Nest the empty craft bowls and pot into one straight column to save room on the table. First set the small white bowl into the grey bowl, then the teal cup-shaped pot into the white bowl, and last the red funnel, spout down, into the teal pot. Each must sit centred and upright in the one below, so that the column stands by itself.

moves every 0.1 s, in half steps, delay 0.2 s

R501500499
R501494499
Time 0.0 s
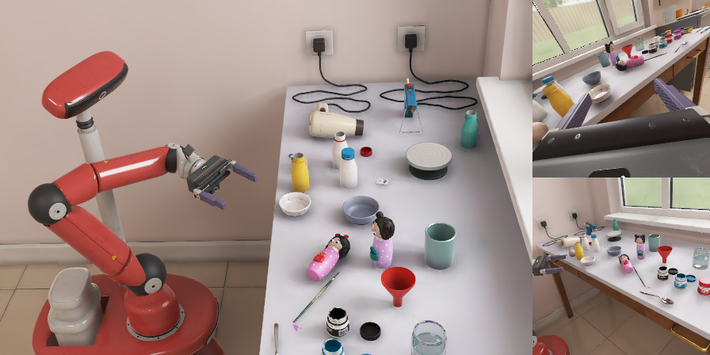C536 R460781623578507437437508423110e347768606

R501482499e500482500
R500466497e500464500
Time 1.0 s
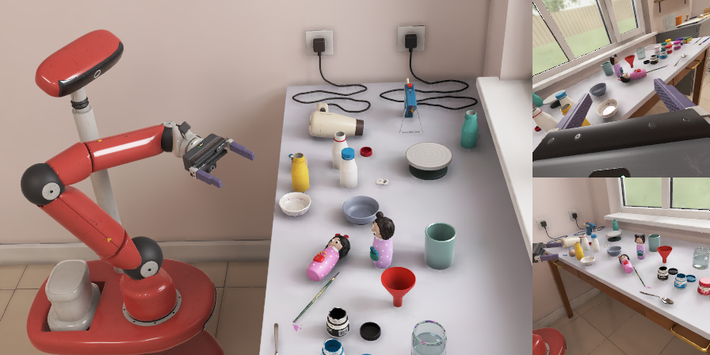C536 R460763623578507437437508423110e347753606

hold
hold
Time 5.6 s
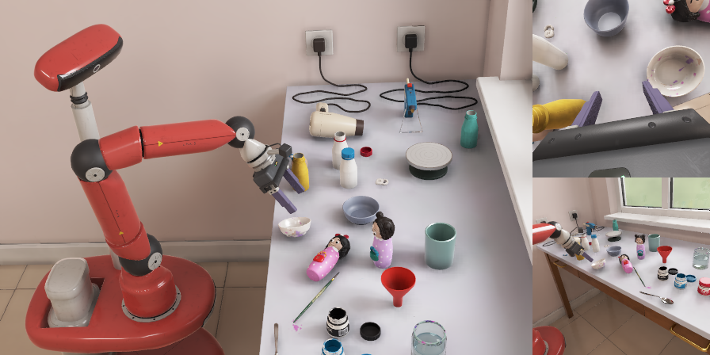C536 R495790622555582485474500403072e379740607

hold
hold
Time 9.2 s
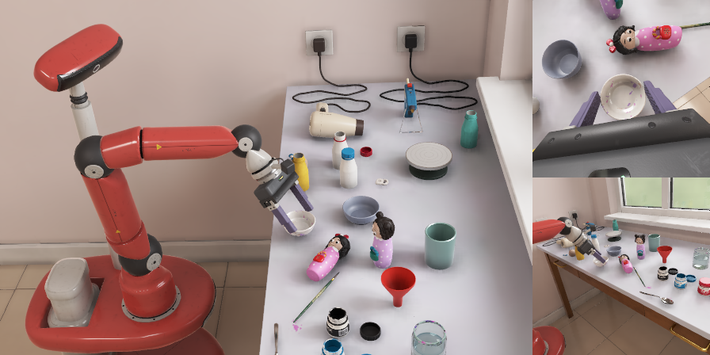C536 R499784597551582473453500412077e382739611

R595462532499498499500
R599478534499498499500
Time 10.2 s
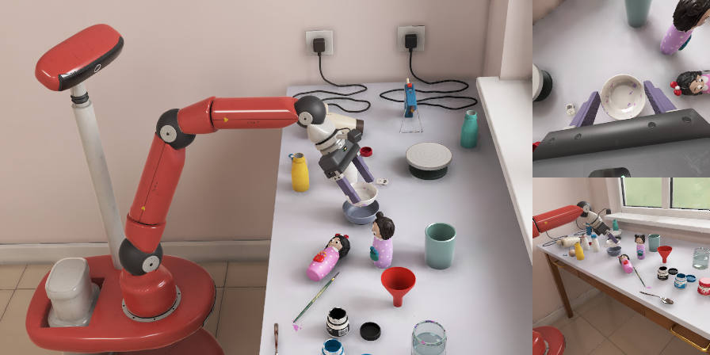C536 R535776610551582474455499411077e422746646

hold
hold
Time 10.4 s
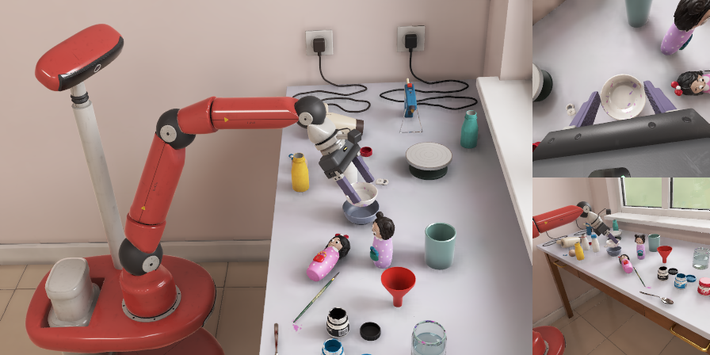C536 R535776610551582474455500411077e422746646

R499510499
R497522500
R497534503e493496495
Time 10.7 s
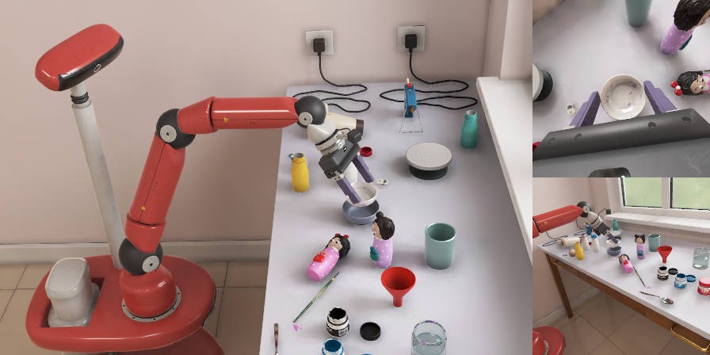C536 R535777610551582474455500411077e422746646

R497538500
R497532497
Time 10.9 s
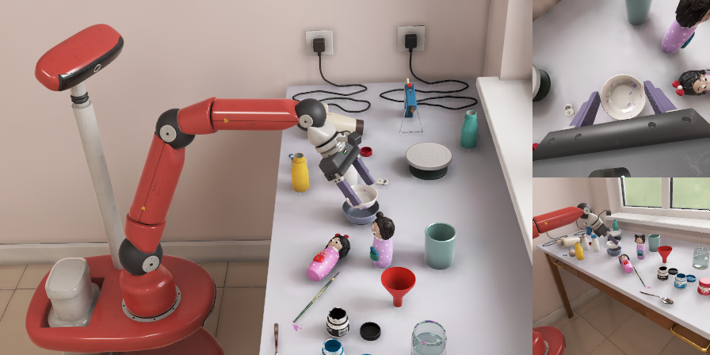C536 R535779610551582474455500411077e422746646

R497522500
R497512500
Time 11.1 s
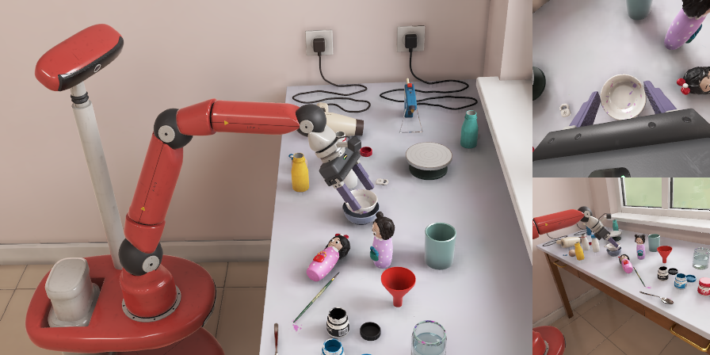C536 R535783611551582474455499411077e421745645

R499506499
hold
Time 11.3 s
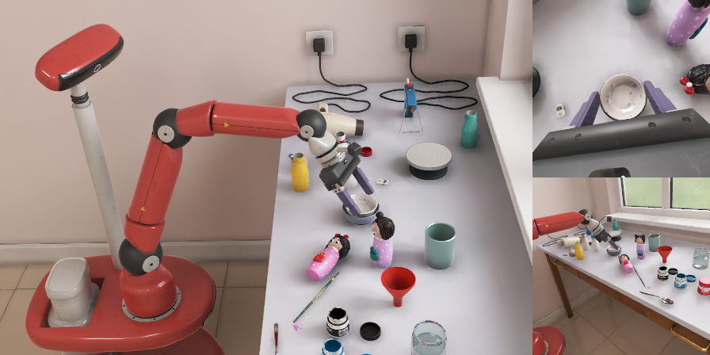C536 R535786611551582474455500411077e420745645

R499500499500500500523
hold
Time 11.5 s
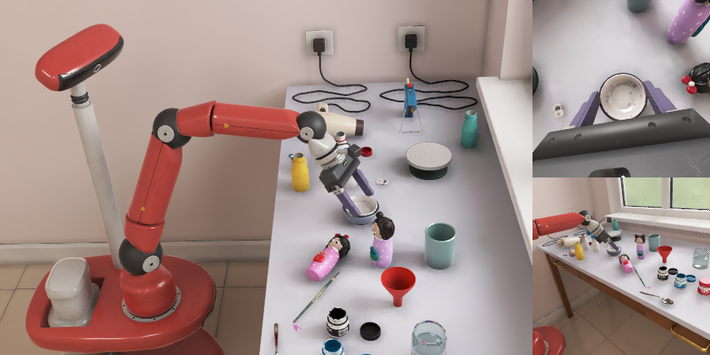C536 R535787611551582474455500411077e420745645

hold
hold
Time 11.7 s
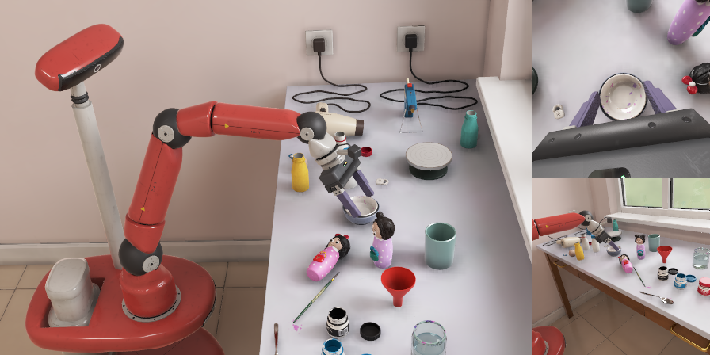C536 R535787611551582474455499411082e420745645

hold
hold
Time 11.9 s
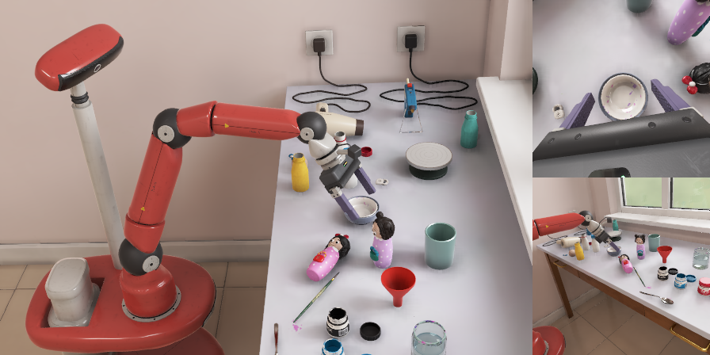C536 R535787611551582474455499411100e420745645

R507484496
R520468489499500499500
R546456476496500493497
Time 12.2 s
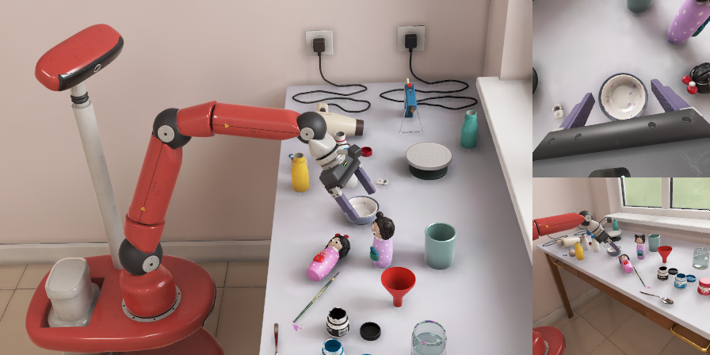C536 R535787611551582474455499411100e420745645

R569452463495502486500
R584452450492504480500
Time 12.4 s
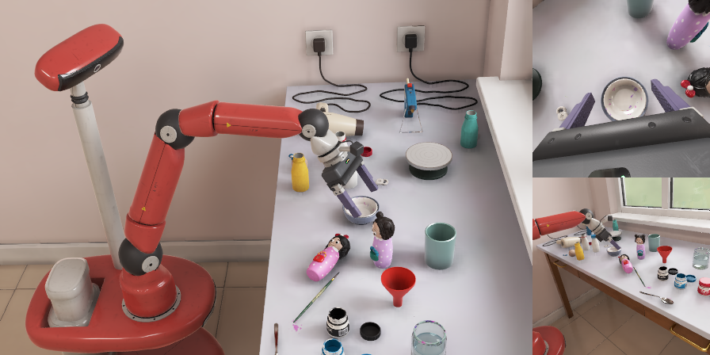C536 R537784610551582474455499411100e423746645

R587454438490504474500
R584458428488502473500
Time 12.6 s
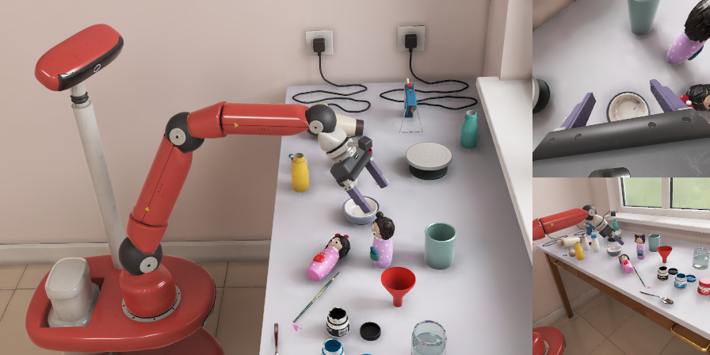C536 R545779607554579472454499411097e430749644

R575460420488502470500
R567464411488502470500
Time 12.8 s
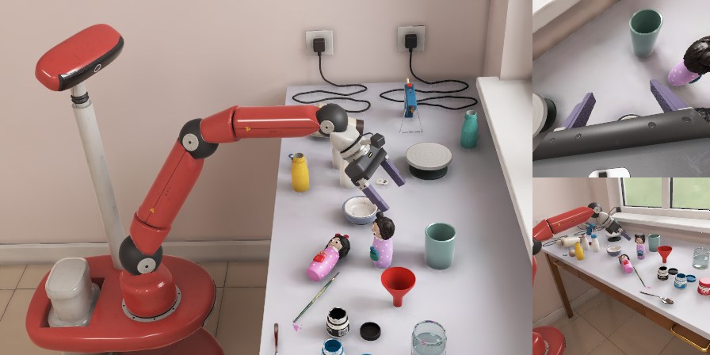C536 R554775600560573468453500412097e438753642

R559468405488504473500
R546478408491502478500
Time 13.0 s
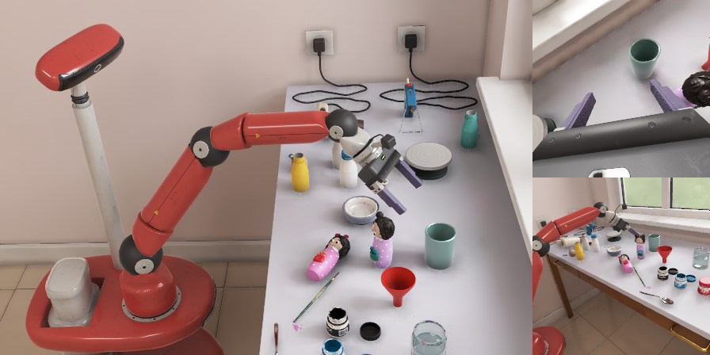C536 R563771592567566465452501412097e444757638

R534488419492502483500e528526445
R518496440
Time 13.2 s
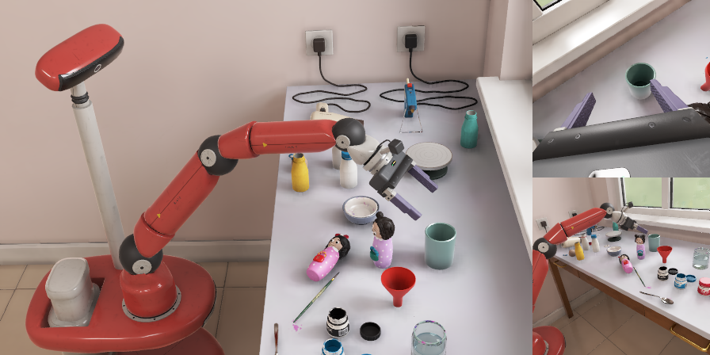C536 R570767582572557461451502413097e449760633

R510504464499500496500
R502504485
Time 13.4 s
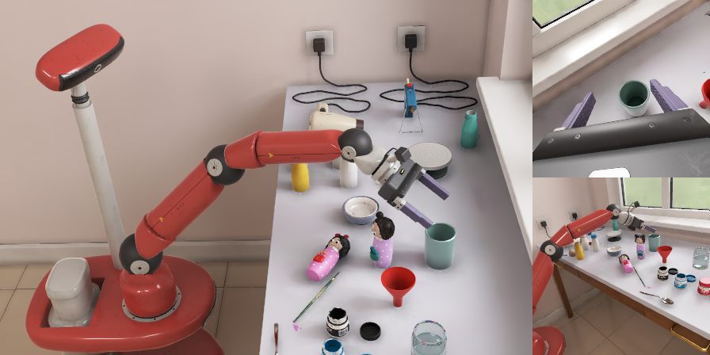C536 R574766573575552459451503413097e452763627

hold
hold
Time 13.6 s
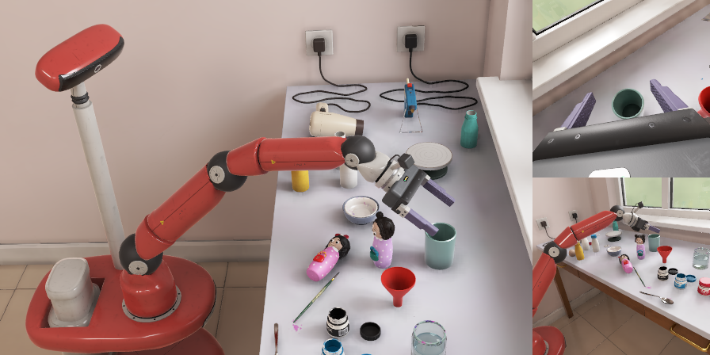C536 R575767569576551459451503413097e453765623

hold
R500514497499500496500
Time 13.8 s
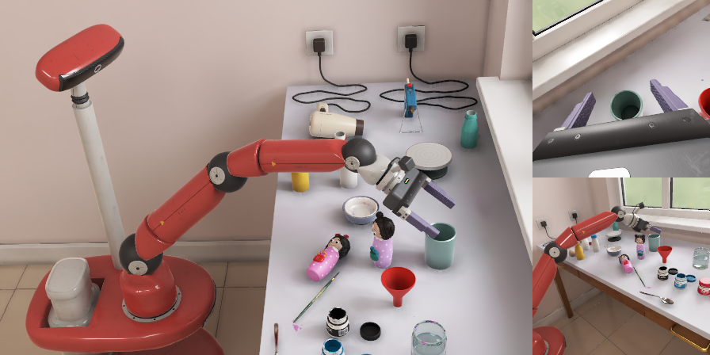C536 R575767568576550459451503413097e453765623

R501530499e490490507
R500540500504500510500e506506483
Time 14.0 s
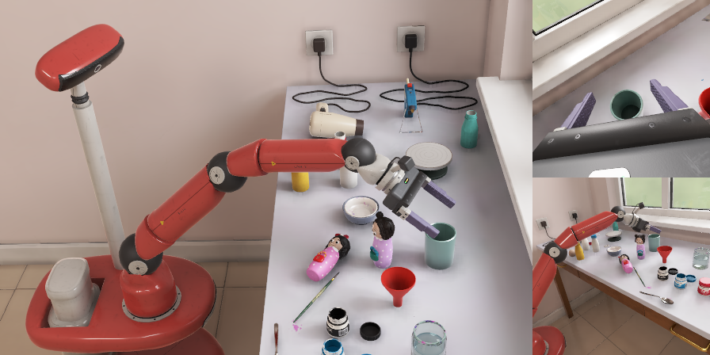C536 R575767569576550459451503413097e453765623

R497542497509500524500e531534463
R497534497509500527500
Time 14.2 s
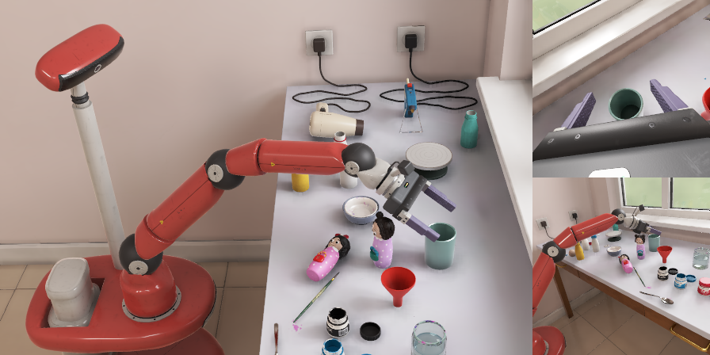C536 R576771569577549459451504413097e452763624

R496522501506500519500
R493508501504500510500
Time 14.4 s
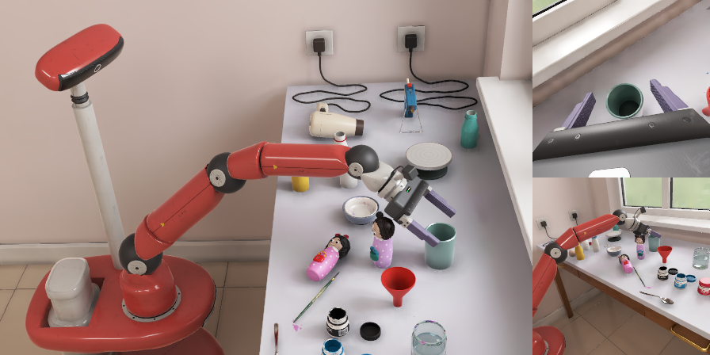C536 R576775568572556460451502413097e454766621

R494502500
hold
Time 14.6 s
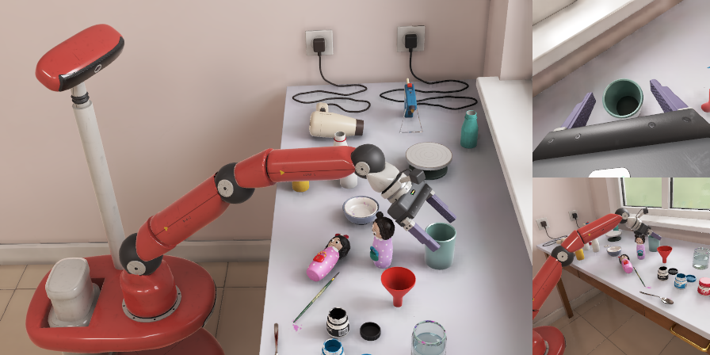C536 R576778569568563462451500413097e458770618

R499500501500500500464
hold
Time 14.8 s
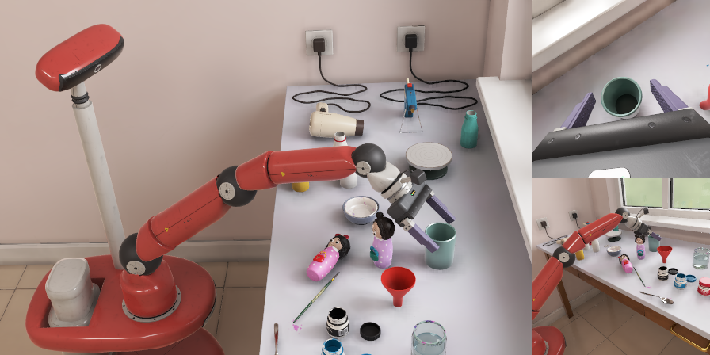C536 R575778568567564462451500413097e458771617

hold
hold
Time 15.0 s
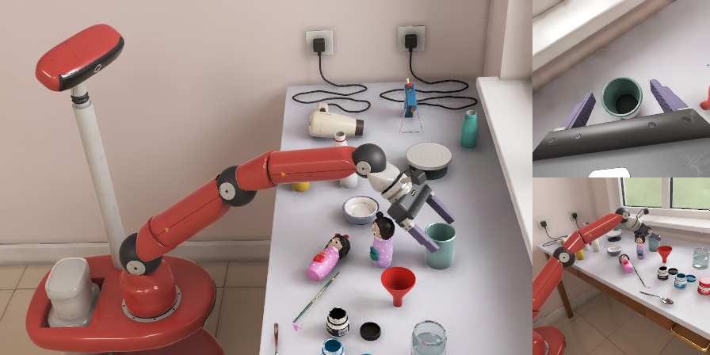C536 R575778569567564462451500413093e458771617

hold
hold
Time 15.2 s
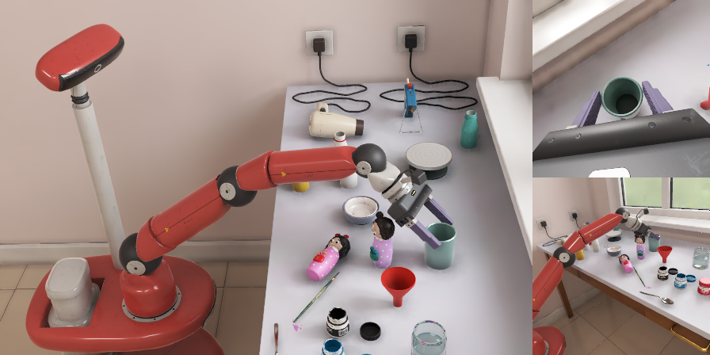C536 R575778569567564462451500413066e459771617

R499498499500500500493
R499498499500500500504
hold
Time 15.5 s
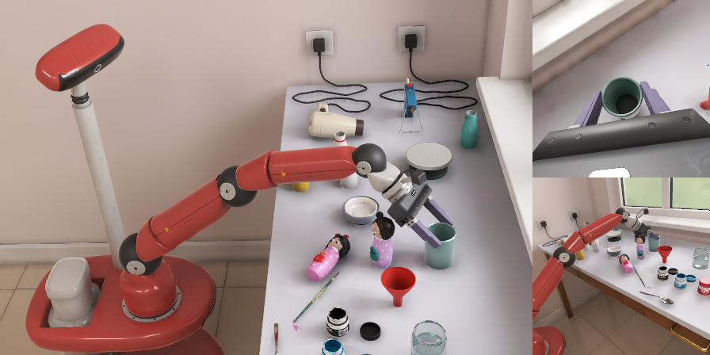C536 R575778569567564462451500413066e459771617

hold
hold
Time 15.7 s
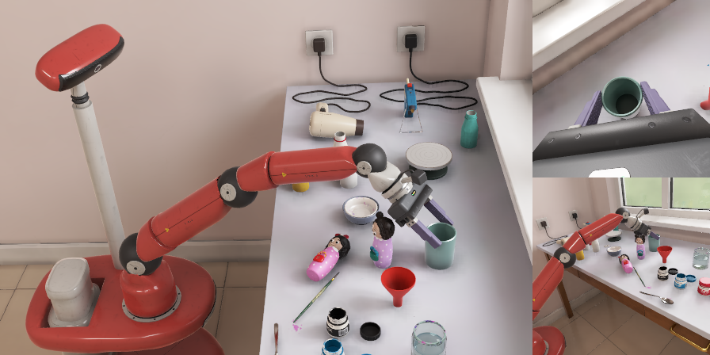C536 R575778569566564462451500413066e459772617

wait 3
R494496500
hold
hold
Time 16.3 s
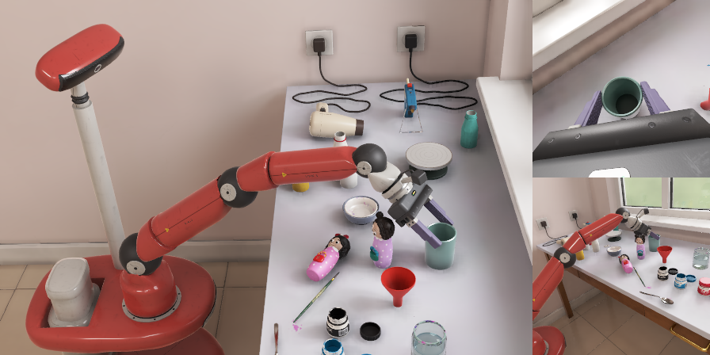C536 R575778568567564462451500413066e459772617

hold
R494480505499500496500
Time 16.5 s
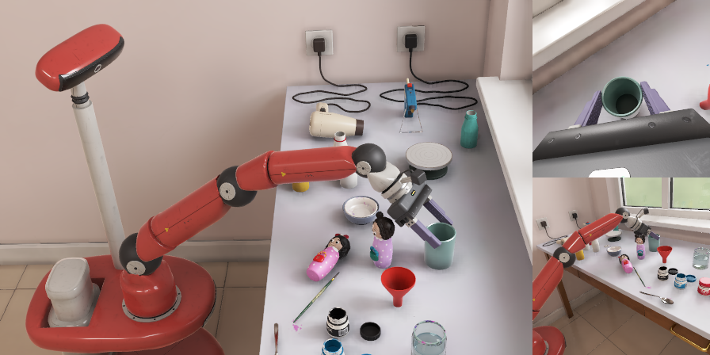C536 R575778568567564462451500413066e458771617

R485462514499500493500
R469440531498500489500
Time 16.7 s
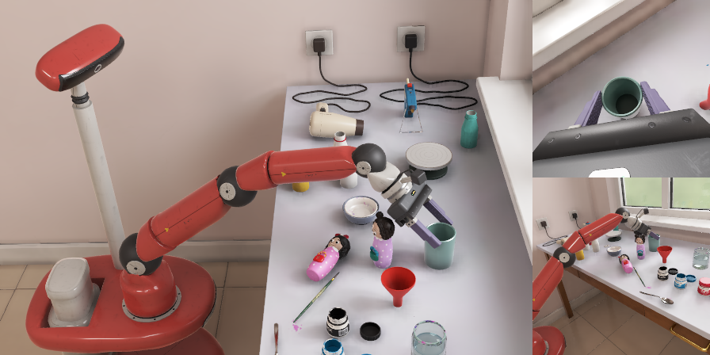C536 R575778568567564462451500413066e458771617

R453430546496500487500
R441426560496498487500
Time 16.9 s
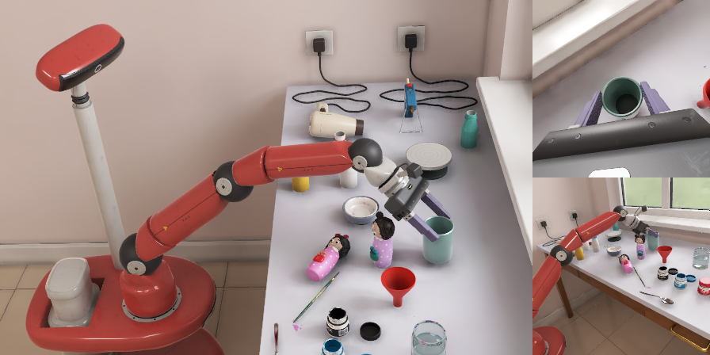C536 R573773570569562462451501413066e456769618

R438434565498498489500
R435442568499498493500
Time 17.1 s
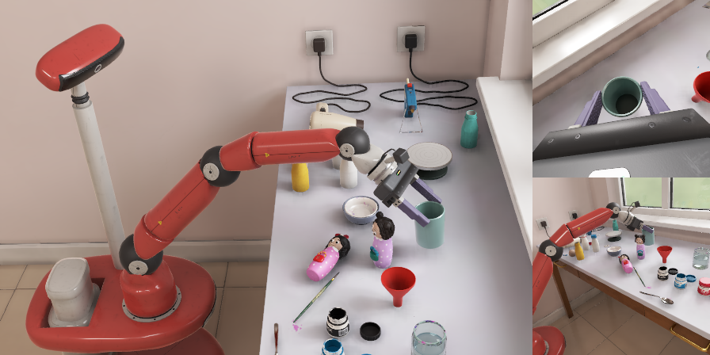C536 R568765576572557461451502413066e449761624

R431448572499496496500
R428458572500496500500
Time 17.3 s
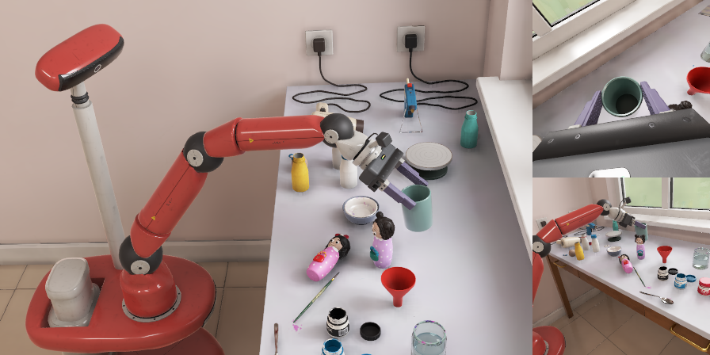C536 R561759584575554461452503412066e440753630

R426470573501498504500
R426494576501498510500
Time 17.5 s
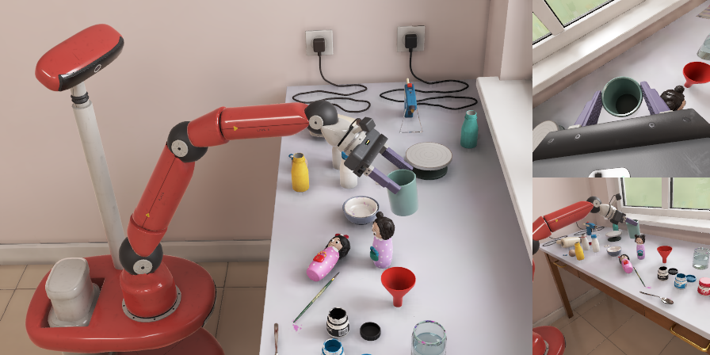C536 R554754591576553462453503412066e430748634

R428516572504498513500
R444544554504498513500
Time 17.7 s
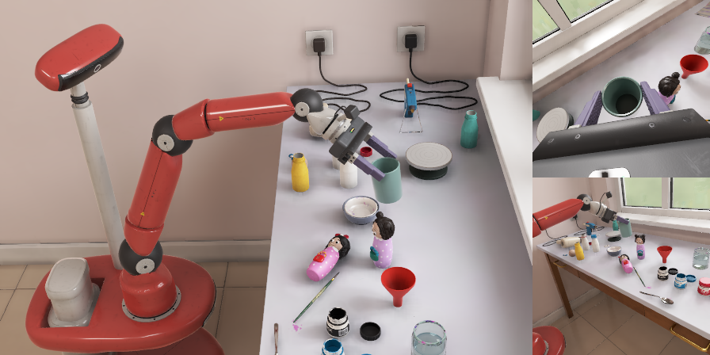C536 R546751600575555463454503411066e421744636

R462562535504498513500
R481560518502498511500
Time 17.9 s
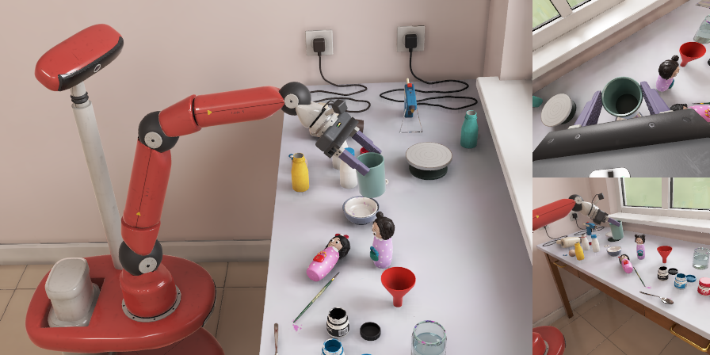C536 R539754607573559464455502411066e413741636

R493540507502500509500
R496518501
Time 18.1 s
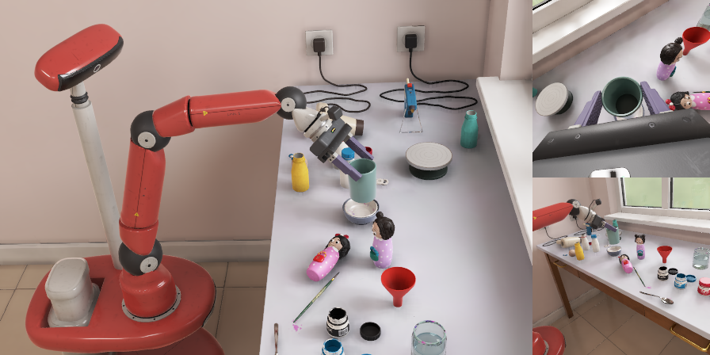C536 R536762610570562465455500411066e409740636

R497504500
hold
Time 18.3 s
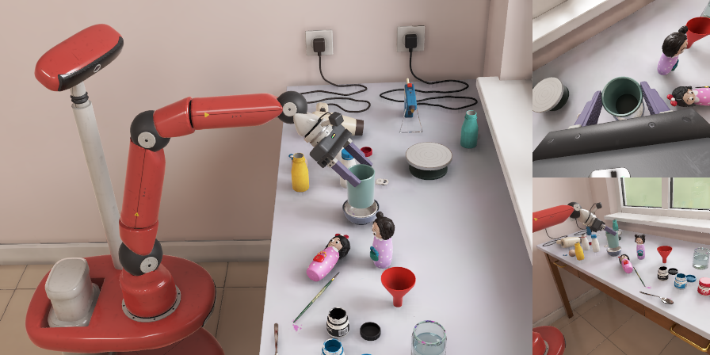C536 R535765611568564465455500411066e409740636

hold
R499512499
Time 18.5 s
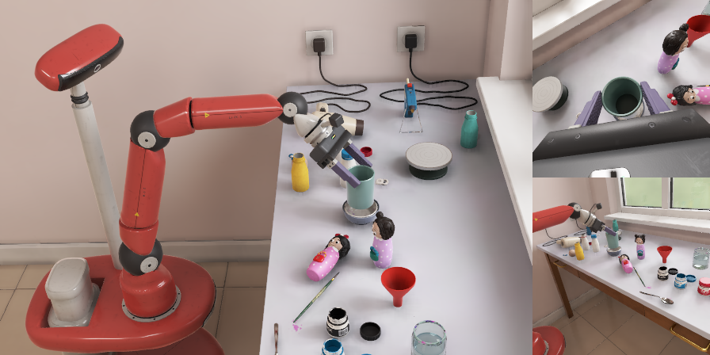C536 R535766611568565465455500411066e409740636

R499524499
R499530499
